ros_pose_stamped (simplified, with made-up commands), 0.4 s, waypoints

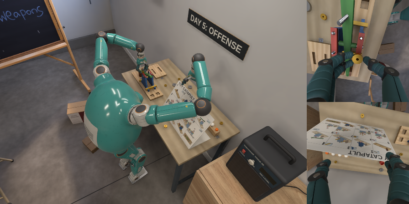R 453 -239 339, 0 0 -100, 0 100 0, 126, tips 0 -75 146, 12 74 147, -12 74 147. L 424 281 181, 3 -1 -100, -100 9 -4, 22, tips 0 21 145, 12 -18 146, -12 -17 146. Base. Camera -309 -760 1204, 42 51 -75, 77 -64 -1
right_pose: {position: {x: 0.4531, y: -0.2391, z: 0.3388}, orientation: {x: 0.000, y: -1.000, z: -0.002, w: 0.002}}
right_gripper: {position: 0.1261}
right_thumb: {thumb_x: 0.0000, thumb_y: -0.0749, thumb_z: 0.1456}
right_index: {index_x: 0.0115, index_y: 0.0737, index_z: 0.1467}
right_middle: {middle_x: -0.0115, middle_y: 0.0737, middle_z: 0.1467}
left_pose: {position: {x: 0.4240, y: 0.2815, z: 0.1808}, orientation: {x: -0.673, y: 0.739, z: -0.016, w: 0.009}}
left_gripper: {position: 0.0216}
left_thumb: {thumb_x: 0.0000, thumb_y: 0.0208, thumb_z: 0.1451}
left_index: {index_x: 0.0115, index_y: -0.0185, index_z: 0.1461}
left_middle: {middle_x: -0.0115, middle_y: -0.0174, middle_z: 0.1461}
base: {forward: 0.0000, left: 0.0000, turn_left: 0.000}

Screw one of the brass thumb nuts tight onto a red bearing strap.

right_pose: {position: {x: 0.4532, y: -0.2391, z: 0.3380}, orientation: {x: 0.000, y: -1.000, z: 0.000, w: 0.001}}
right_middle: {middle_x: -0.0115, middle_y: 0.0736, middle_z: 0.1468}
left_pose: {position: {x: 0.4244, y: 0.2796, z: 0.1808}, orientation: {x: -0.939, y: 0.345, z: -0.009, w: 0.011}}
left_gripper: {position: 0.0222}
left_thumb: {thumb_x: 0.0000, thumb_y: 0.0208, thumb_z: 0.1450}
left_index: {index_x: 0.0115, index_y: -0.0188, index_z: 0.1460}
left_middle: {middle_x: -0.0115, middle_y: -0.0189, middle_z: 0.1460}
base: {forward: -0.0001, left: 0.0000, turn_left: 0.000}
